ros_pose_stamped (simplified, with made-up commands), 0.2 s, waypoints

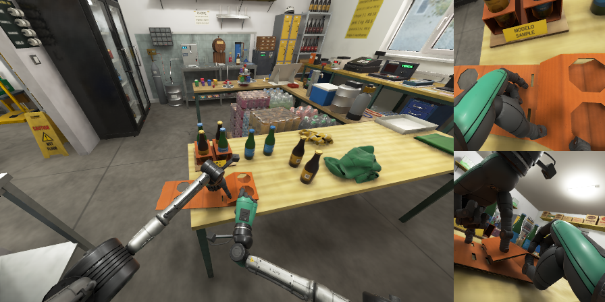R 495 -81 45, 86 -12 -50, 48 -19 86, 0, tips 17 38 107, 19 55 105, 6 45 62, -10 43 56, -22 42 51. L 536 -6 32, -9 -38 -92, -84 -47 28, 54, tips 16 0 124, 14 -95 125, 6 -44 74, -10 -40 66, -22 -39 60. Base. Camera 104 -4 593, 79 -3 -61, -4 -100 0
right_pose: {position: {x: 0.4949, y: -0.0808, z: 0.0448}, orientation: {x: 0.686, y: 0.529, z: 0.350, w: 0.357}}
right_gripper: {position: 0.0000}
right_thumb: {thumb_x: 0.0171, thumb_y: 0.0382, thumb_z: 0.1068}
right_index: {index_x: 0.0191, index_y: 0.0546, index_z: 0.1050}
right_middle: {middle_x: 0.0063, middle_y: 0.0454, middle_z: 0.0624}
right_ring: {ring_x: -0.0100, ring_y: 0.0432, ring_z: 0.0555}
right_little: {little_x: -0.0219, little_y: 0.0418, little_z: 0.0511}
left_pose: {position: {x: 0.5364, y: -0.0061, z: 0.0322}, orientation: {x: 0.855, y: -0.479, z: 0.053, w: 0.191}}
left_gripper: {position: 0.0545}
left_thumb: {thumb_x: 0.0165, thumb_y: 0.0001, thumb_z: 0.1244}
left_index: {index_x: 0.0139, index_y: -0.0952, index_z: 0.1251}
left_middle: {middle_x: 0.0064, middle_y: -0.0436, middle_z: 0.0745}
left_ring: {ring_x: -0.0102, ring_y: -0.0402, ring_z: 0.0659}
left_little: {little_x: -0.0216, little_y: -0.0391, little_z: 0.0596}
base: {forward: 0.0000, left: 0.0000, turn_left: 0.000}

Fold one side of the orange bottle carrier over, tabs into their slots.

right_pose: {position: {x: 0.4947, y: -0.0708, z: 0.0554}, orientation: {x: 0.693, y: 0.524, z: 0.351, w: 0.349}}
right_thumb: {thumb_x: 0.0226, thumb_y: 0.0604, thumb_z: 0.0859}
right_index: {index_x: 0.0200, index_y: 0.0469, index_z: 0.1040}
right_middle: {middle_x: 0.0063, middle_y: 0.0455, middle_z: 0.0624}
right_ring: {ring_x: -0.0101, ring_y: 0.0435, ring_z: 0.0552}
right_little: {little_x: -0.0215, little_y: 0.0418, little_z: 0.0513}
left_pose: {position: {x: 0.5331, y: -0.0037, z: 0.0248}, orientation: {x: 0.845, y: -0.499, z: 0.043, w: 0.190}}
left_gripper: {position: 0.0530}
left_thumb: {thumb_x: 0.0138, thumb_y: -0.0024, thumb_z: 0.1244}
left_index: {index_x: 0.0145, index_y: -0.0957, index_z: 0.1251}
left_middle: {middle_x: 0.0064, middle_y: -0.0441, middle_z: 0.0743}
left_ring: {ring_x: -0.0103, ring_y: -0.0402, ring_z: 0.0661}
left_little: {little_x: -0.0212, little_y: -0.0395, little_z: 0.0599}
base: {forward: 0.0001, left: -0.0002, turn_left: 0.000}
